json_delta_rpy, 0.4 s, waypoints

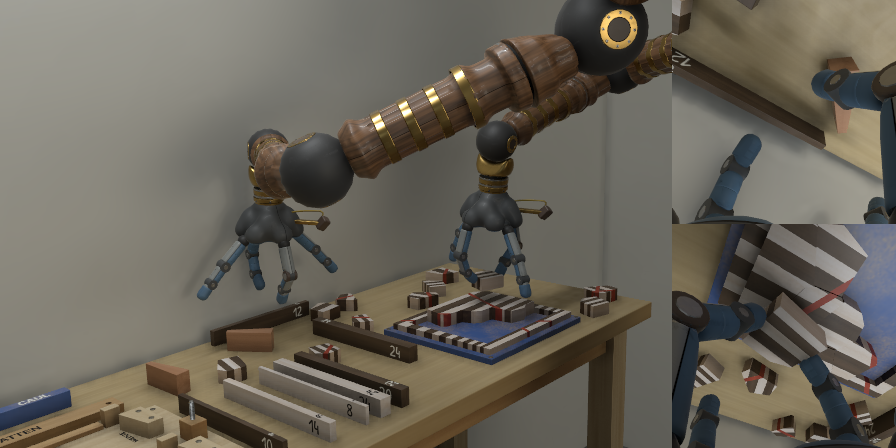R 535 -5 97, 11 -1 -99, 16 99 0, 49, tips 0 -34 178, 125 0 173, 0 34 178, -116 0 177. L 735 406 107, 9 -1 -100, -99 9 -9, 70, tips 0 45 179, 146 0 158, 0 -45 179, -146 0 158. Base. Camera -682 1307 590, 78 -59 -21, -61 -79 -4

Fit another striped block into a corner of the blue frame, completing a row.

{"right": {"position": {"x": -98.6, "y": -33.1, "z": -7.3}, "rotation": {"roll": -0.4, "pitch": 0.8, "yaw": 15.0}, "grip": 0.18, "thumb": {"thumb_x": 0.0, "thumb_y": 13.2, "thumb_z": -6.2}, "index": {"index_x": -4.2, "index_y": 0.0, "index_z": 2.4}, "middle": {"middle_x": -0.2, "middle_y": -20.1, "middle_z": -9.3}, "ring": {"ring_x": 0.6, "ring_y": 0.0, "ring_z": 0.2}}, "left": {"position": {"x": 0.0, "y": 0.1, "z": 0.1}, "thumb": {"thumb_x": 0.0, "thumb_y": 0.1, "thumb_z": 0.0}, "index": {"index_x": -0.8, "index_y": 0.0, "index_z": 0.3}, "middle": {"middle_x": 0.0, "middle_y": -0.5, "middle_z": -0.2}, "ring": {"ring_x": 0.4, "ring_y": 0.0, "ring_z": 0.2}}, "base": {"forward": 0.0, "left": 0.1, "turn_left": 0.0}}
